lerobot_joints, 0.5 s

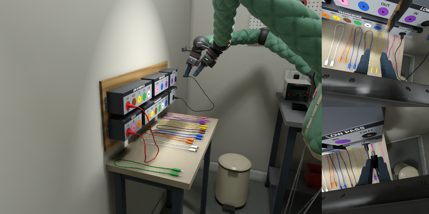R joints 123 55 -118 109 -91 70 53, 807 -318 1067, 37 0 -93, 0 -100 0, 14. L joints 132 12 -117 113 -95 64 101, 704 -133 1109, 59 0 -81, 0 -100 0, 25. Torso joints 588. Base. Camera 423 1116 1321, 34 -89 -30, -93 -36 1
{"right_j1.pos": 122.9, "right_j2.pos": 54.9, "right_j3.pos": -117.8, "right_j4.pos": 109.1, "right_j5.pos": -90.8, "right_j6.pos": 70.1, "right_j7.pos": 52.7, "right_grip.pos": 13, "left_j1.pos": 132.4, "left_j2.pos": 11.5, "left_j3.pos": -116.6, "left_j4.pos": 112.6, "left_j5.pos": -94.9, "left_j6.pos": 64.0, "left_j7.pos": 100.8, "left_grip.pos": 23, "t1.pos": 588.0, "forward.pos": 0.0, "left.pos": 0.0, "turn_left.pos": 0.0}

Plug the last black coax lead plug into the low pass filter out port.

{"right_j1.pos": 121.0, "right_j2.pos": 54.0, "right_j3.pos": -118.3, "right_j4.pos": 108.5, "right_j5.pos": -92.4, "right_j6.pos": 68.2, "right_j7.pos": 53.5, "right_grip.pos": 0, "left_j1.pos": 132.7, "left_j2.pos": 11.8, "left_j3.pos": -116.5, "left_j4.pos": 113.3, "left_j5.pos": -94.6, "left_j6.pos": 64.3, "left_j7.pos": 101.0, "left_grip.pos": 23, "t1.pos": 588.5, "forward.pos": 0.0, "left.pos": 0.0, "turn_left.pos": 0.1}
